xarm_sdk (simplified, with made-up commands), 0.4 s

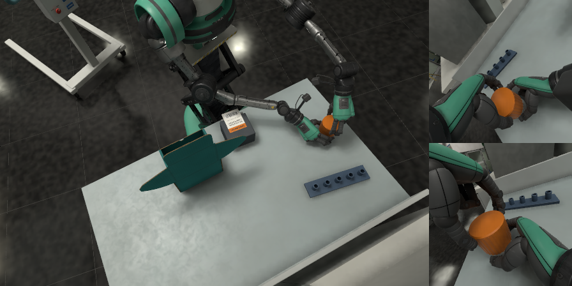R 642 94 25, 41 71 -57, 87 -50 0, 56, tips 15 12 124, 25 83 125, 7 84 125, -10 43 56, -22 42 51. L 644 93 99, -1 1 -100, -75 66 1, 70, tips 15 -3 124, 24 -88 125, 6 -89 125, -9 -40 58, -22 -40 53. Base. Camera 798 -563 1099, -38 24 -89, 67 73 -9
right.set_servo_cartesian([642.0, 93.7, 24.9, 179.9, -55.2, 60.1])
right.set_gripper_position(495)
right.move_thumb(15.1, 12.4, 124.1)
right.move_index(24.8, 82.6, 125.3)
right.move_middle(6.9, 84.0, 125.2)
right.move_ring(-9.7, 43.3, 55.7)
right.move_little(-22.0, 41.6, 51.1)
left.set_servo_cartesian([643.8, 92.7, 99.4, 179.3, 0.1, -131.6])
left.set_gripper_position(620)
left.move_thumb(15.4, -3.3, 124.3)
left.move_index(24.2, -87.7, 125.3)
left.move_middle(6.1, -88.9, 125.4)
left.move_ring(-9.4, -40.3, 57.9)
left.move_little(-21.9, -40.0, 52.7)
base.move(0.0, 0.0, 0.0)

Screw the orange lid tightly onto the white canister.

right.set_servo_cartesian([641.7, 93.7, 25.0, 179.6, -55.2, 60.3])
right.set_gripper_position(368)
right.move_thumb(17.4, 50.4, 114.0)
right.move_index(21.9, 62.3, 122.5)
right.move_middle(6.3, 65.0, 121.2)
right.move_ring(-9.8, 43.5, 55.5)
right.move_little(-21.4, 40.8, 51.7)
left.set_servo_cartesian([643.6, 91.1, 99.1, 179.8, 0.3, -89.4])
left.set_gripper_position(708)
left.move_thumb(15.4, 0.7, 124.3)
left.move_index(24.2, -93.7, 125.3)
left.move_middle(6.1, -93.9, 125.4)
left.move_ring(-10.4, -41.2, 63.1)
left.move_little(-21.9, -40.0, 55.8)
base.move(0.0, 0.1, 0.0)
